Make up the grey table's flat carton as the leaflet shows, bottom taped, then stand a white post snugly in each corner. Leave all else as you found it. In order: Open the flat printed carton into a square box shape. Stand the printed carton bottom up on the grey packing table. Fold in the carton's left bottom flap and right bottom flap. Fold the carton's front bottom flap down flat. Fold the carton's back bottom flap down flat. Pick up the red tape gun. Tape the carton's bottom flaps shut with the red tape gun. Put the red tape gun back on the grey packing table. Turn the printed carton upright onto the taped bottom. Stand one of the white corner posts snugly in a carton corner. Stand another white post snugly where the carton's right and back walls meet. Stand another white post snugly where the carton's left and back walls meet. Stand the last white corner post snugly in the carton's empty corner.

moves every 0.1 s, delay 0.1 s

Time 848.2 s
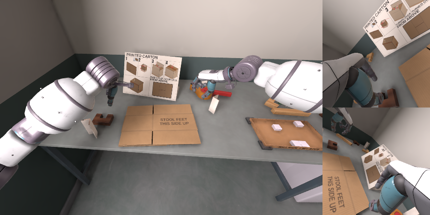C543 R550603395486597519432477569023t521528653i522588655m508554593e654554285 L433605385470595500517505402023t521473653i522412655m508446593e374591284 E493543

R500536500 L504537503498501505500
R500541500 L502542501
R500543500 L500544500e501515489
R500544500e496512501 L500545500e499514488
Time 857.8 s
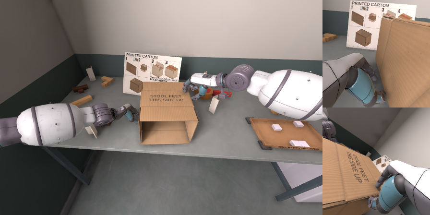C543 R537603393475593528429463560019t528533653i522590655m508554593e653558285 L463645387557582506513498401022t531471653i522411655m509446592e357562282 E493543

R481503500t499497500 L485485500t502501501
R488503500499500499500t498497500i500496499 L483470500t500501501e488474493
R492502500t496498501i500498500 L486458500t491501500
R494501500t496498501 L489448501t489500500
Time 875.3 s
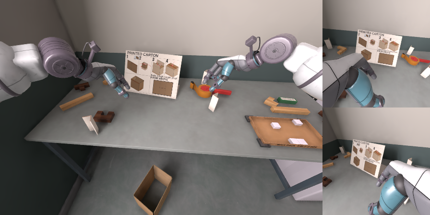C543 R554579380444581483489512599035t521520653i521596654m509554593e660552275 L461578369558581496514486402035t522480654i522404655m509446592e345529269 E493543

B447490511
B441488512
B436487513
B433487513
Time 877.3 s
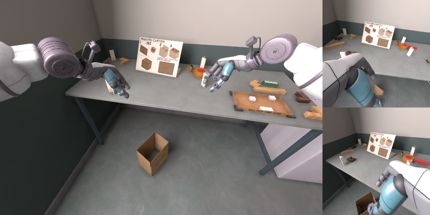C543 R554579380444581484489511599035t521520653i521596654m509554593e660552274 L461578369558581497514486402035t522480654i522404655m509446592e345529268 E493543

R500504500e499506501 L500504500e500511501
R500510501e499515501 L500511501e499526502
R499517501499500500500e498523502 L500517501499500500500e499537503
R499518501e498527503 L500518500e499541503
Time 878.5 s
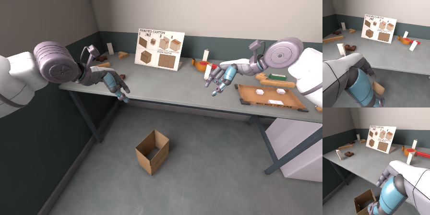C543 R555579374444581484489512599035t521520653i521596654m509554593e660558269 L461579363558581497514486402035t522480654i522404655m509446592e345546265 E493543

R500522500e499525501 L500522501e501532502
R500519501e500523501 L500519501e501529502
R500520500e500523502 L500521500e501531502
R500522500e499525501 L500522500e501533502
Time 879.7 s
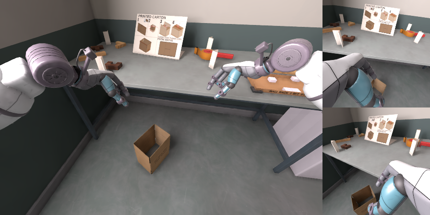C543 R556579367444581484489512599035t521520653i521596654m509554593e661561263 L462578356558581497514486402035t522480654i522404655m509446592e347558260 E493543

R500522501e500526502 L501523500e502535503
R500521500e500526502 L500521500e502535504
R500521499e500527502 L500520500e503537504
R500518500e500526502 L500517500e503535505
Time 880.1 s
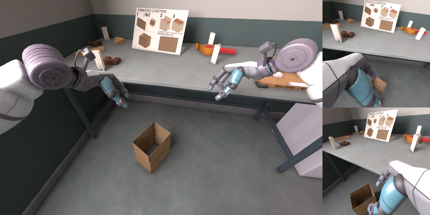C543 R556578364444581484489512599035t521520653i521596654m509554593e661561261 L462577353558581497514486402035t522480654i522404655m509446592e348563259 E493543

R500513500e500523503 L501513500e503532506
R500507500e499517503 L501508500e504526505
R500502500501500500500e499510501 L500503500501501500500e505518503
L500499500
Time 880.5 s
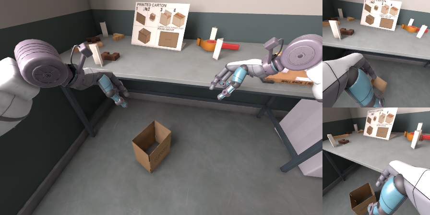C543 R557574362444581484489512599035t521520653i521596654m509554593e661563260 L463574351558581497514486402035t522480654i522404655m509446592e350568258 E493543

L500501499500500500500
hold
hold
R494514498501497498500t500501500i500499500 L499514501502506504500t500498500i500502500
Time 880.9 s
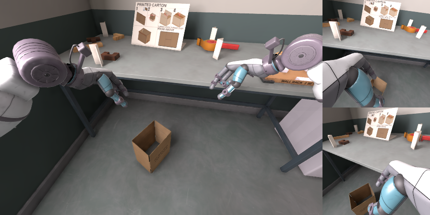C543 R557574362444581485489511599035t521520653i521596654m509554593e661564260 L463574351558581497514487402035t522480654i522404655m509446592e351570259 E493543

R488527495502495495500t500504500i500495500 L498527502505512507500t500495500i500505500
R484535494503495494500t500508500i501492500 L498535503506516509500t500491500i501508500
R484534495503495495500t500510500i501490500 L498533503507516509500t500489500i501510500
R485533494503494495500t500501500i500499500 L498533501507515508500t500495500i501505500
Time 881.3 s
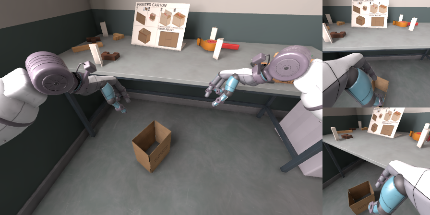C543 R552585360450585484484508598026t521525653i522590655m509554593e660567260 L462584352549587493498494400025t522474654i522410655m509446592e351572257 E493543

R485533494503494495500t500504499i500495499m500500498 L498533501507515508500t499496500i500505500
R485533494504495494500t500501500i500498500m499500500 L498533502506515509500t500497499i500504499e500503497
R485533494503495494500t500504500i500496500 L498533502506516509500t500499500i500501500
R486532494503495495500t500503500m500500501 L498533502506516509500t500499500i500501500
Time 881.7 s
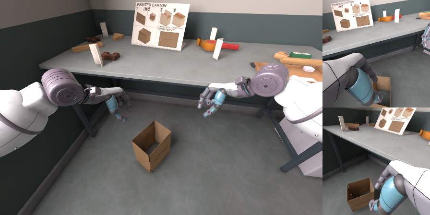C543 R546599357458590485476505597020t521529653i522586654m508554592e657574262 L460599352535593492476501403016t522467653i523417654m509446592e351575255 E493543

R485533494503495495500t500504499i500497499m500500499 L498534501507515508500
R485534494504494494500t500501500i500500501m501500500 L498533501507515508500
R484533494504494494500i500499500 L498533501506515509500
R484533494503495495500t500504499i500495499m500500498 L498533501506515509500
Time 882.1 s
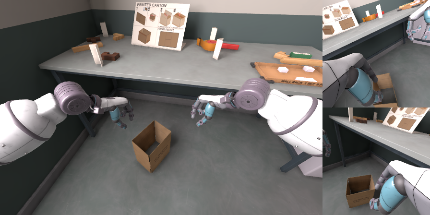C543 R539615354468594486467503595017t522532653i523584655m509554593e652582263 L459614353520598495452506413016t521467654i523417655m509446592e352578255 E493543

R485533494503495495500t500499500i500499500m499500500 L498533501507515509500
R486533494503494495500t500500501 L498533501507515509500e502503501
R485533494503494494500t500498501 L498533500506515509500
R485532497504495495500 L498533502506514508500
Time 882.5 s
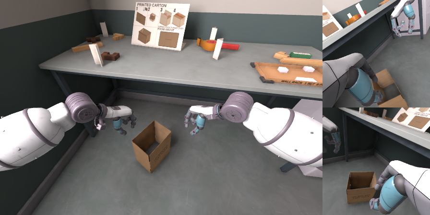C543 R534627352475596488461502592016t521533653i523583655m508554592e649588264 L458627354508600501435506424016t521467654i523417655m509446592e353580255 E493543

R485532499503495495500 L498534503506513507500
R487532504503494496500e487514507 L497533505505511507500
R487532509503493496500e486513509 L497532506504509507500
R488532514502493497500 L497532509504506506500
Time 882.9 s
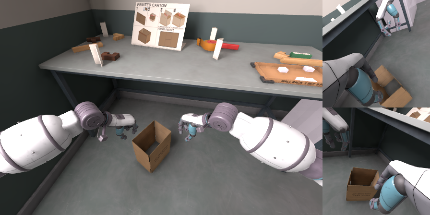C543 R529640353483598490453501588016t522532653i523583655m508554592e643595265 L456640356498600508422503437016t521467654i523417655m509446592e355583256 E493543

R488531518502493497500 L496532511503504505500
R490531523502493498500 L496532513503501504500
R490530529502492498500 L496531516502499503500e510510507
R491530534501492499500 L496530518502496502500e511510507
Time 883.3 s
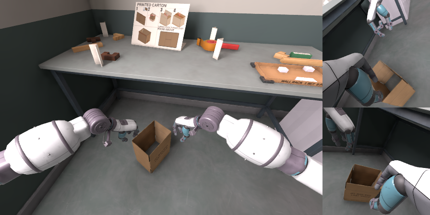C543 R524654361487599491444500583016t522532653i523583655m508554592e635601271 L454654361491599512419500441016t521467654i523417655m509446592e359587258 E493543

R491530539501492500500 L496529521501494501500
R492530542501491500500 L496530522501493501500
R492529545501491500500 L495529523501491501500
R492529546500491500500 L495529523501491500500
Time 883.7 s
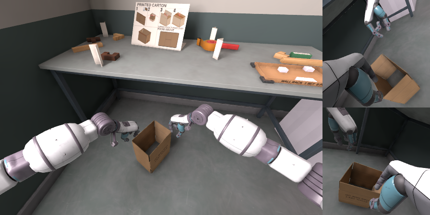C543 R520666377490599490434501575016t522532653i523583655m508554592e624604280 L452666369488599512424499435016t521467654i523417655m509446592e364592262 E493543

R493529546500491500500 L495529524501491500500
R493529544501491500500 L495530523501491500500
R493530541501492500500 L496531521501491500500
R495533532501494500500 L497532516501493500500
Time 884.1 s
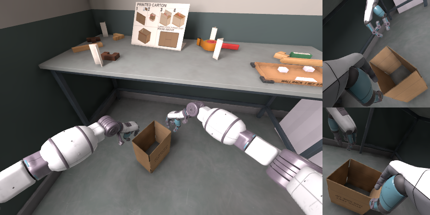C543 R517679396491599488424501565016t522532653i523583655m508554592e607606293 L450679379487599511433499425016t521467654i523417655m509446592e372599265 E493543

R497536521501497500500 L498535511501495500500e517513505
R499539510 L499539505
R500537504 L500537502
R500525500501500499500 L500524500
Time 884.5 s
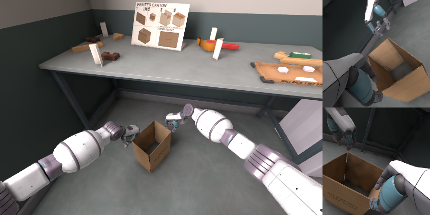C543 R516694404491599488421500562016t522532653i523583655m508554592e591609299 L449694383487599510438500422016t521467654i523417655m509446592e380605267 E493543

L500508500
hold
L500500499
hold
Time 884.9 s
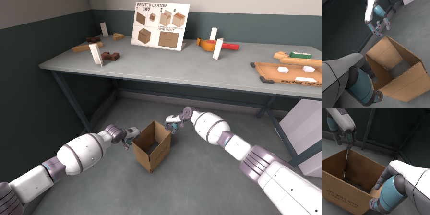C543 R516698404492599489421500562016t522532653i523583655m508554592e588610299 L449698383487598511438500422016t521467654i523417655m509446592e382607267 E493543

hold
R500501501 L499500501
R500501502 L499500502
hold
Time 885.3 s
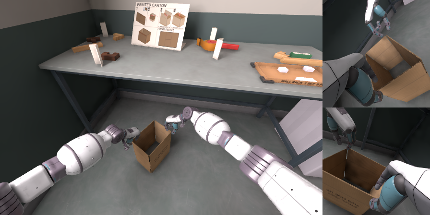C543 R516698404492599489421500562016t522532653i523583655m508554592e588610299 L449698383486598511438500422016t521467654i523417655m509446592e382607267 E493543

R500500501
hold
hold
R499509500t500503500i500498500e495500502 L499509500t500497500i500502500
R497518500t500502500i500499500e489502503 L497518500t500495500i500504500
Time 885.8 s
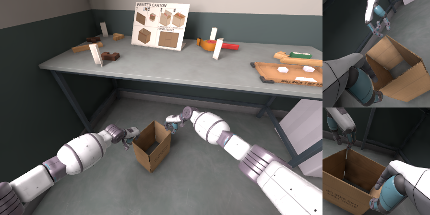C543 R516699404492599489422500562016t522532653i523583655m508554592e587610300 L449698384487598511438500422015t521467654i523417655m509446592e382607267 E493543

R496523500t500505499i501495499m500500499 L497523500t500498500i500501500
R497521500t500502500i500498500m500500501 L498521500t500494499i501505499m500500499
R499519500t500501500i500499500 L500519500t500498500i500502500m500499501
R500517500t500504499i500496499m500500499 L500517500t500496499i500503499m500499500
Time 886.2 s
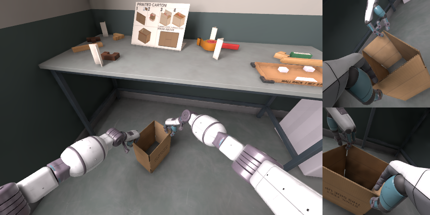C543 R515707404492599488422501562010t522536653i523580655m508554592e582611300 L448707383487599511438500422008t522462653i524421654m509446592e386610267 E493543

R500511500t500501500i500499500m500501500 L500511501t500501500i500499500m500500501
Rt500501500i500499500 Li500500501
Rt500505499i501496499m500500498 Li500499501
Rt499500500i500500501m500500501
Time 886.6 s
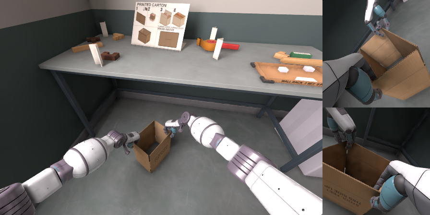C543 R515711404492599489422500562009t522538653i523579655m508555592e578612301 L448711384487599511438500422008t522462653i523421655m509446593e388611268 E493543

Rt500501500i500499500m500500501
Rt500505499i500495499m500500498
Rt500501501i500498500m500500501 Lt500497500i500504500
Rt500502501i500498501m500500501 Lt500495500i501505500
Rt500502501i500498501 Li501505500
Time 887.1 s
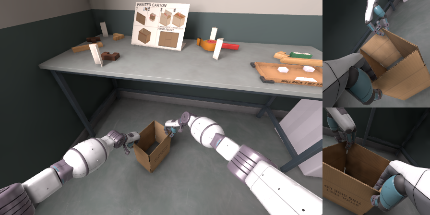C543 R515711404492599489422500562002t522542652i524574654m508554591e578612301 L448711384487598511438500422007t522462653i524422655m509446593e388611268 E493543

Rt500505500i501495500 Lt500496500i501505500
Rt500505500i501494500 Lt500496500i500505500
Rt500501500i501495500 Lt499496500i500505500
Rt500499500i501495500 Lt500496500i500502500
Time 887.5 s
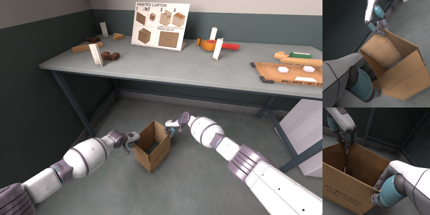C543 R515711404492599489422501562000t522545653i524571655m508554593e578612301 L448711384487598511438500422000t522456653i524429655m509446593e388611268 E493543

Rt500503499i500497499 Lt500496500i500500499
Rt501508497i501493497m500500497 Lt500496500i500499500
Rt501513496i502490496m500499496 Lt500500499i500502500
Ri502490496m500500496 Lt500497498i501508498m500500498
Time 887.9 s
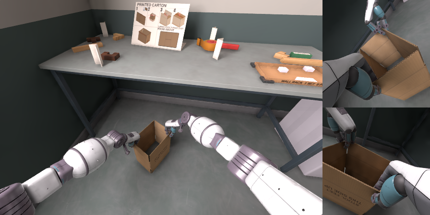C543 R515711404492599489422501562000t522547653i525567655m508555592e578612301 L448711384486598511438500422000t521452653i524429655m509446593e388611268 E493543

Rm500500496 Lt501493497i502512496m500501496
Rm501500496 Lt501489497i502512496
Rm501500496 Lm500500496
Rm500500496 Lm500500496
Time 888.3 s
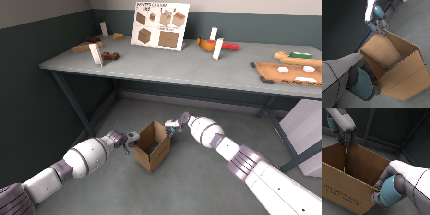C543 R515711404492599489422500562000t522548653i525567654m508554587e578612301 L448711383487598511438500422000t522452653i525433655m509447590e388611267 E493543

Lm500500496
Ri501489496m500500496 Lm500500496
hold
Lm500500496
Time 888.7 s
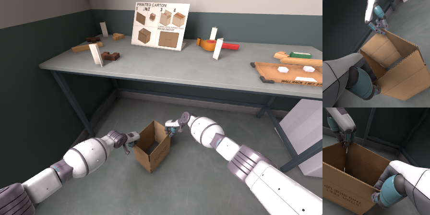C543 R515711404492599489422500562000t522548653i525567654m509554582e578612301 L448711384487598511438500422000t522451653i525432655m509446585e388611268 E493543

Rm500501498
Lm500499497
hold
hold
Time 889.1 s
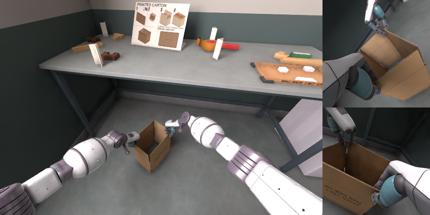C543 R515711404492599489422500562000t522548653i525567654m509555579e578612301 L448711384487598511438500422000t522451653i525432655m509445580e388611268 E493543

R500499500 L500498500m500499498
R500495500 L500495500
R500485500 L500485500
R500475499 L500476499
R501469495500501500500 L501469497500501500500
